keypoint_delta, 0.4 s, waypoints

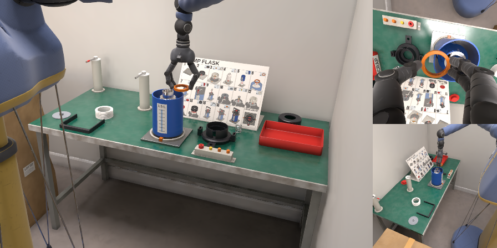R -6 564 1606, 0 100 0, -97 0 26, 63, tips 0 -42 177, 15 43 178, -15 43 178. Base. Camera 846, 1 43 90, 100 -2 0

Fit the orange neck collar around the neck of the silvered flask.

R441506528484501504512500496t500512498i500489499m500491499 B500500500
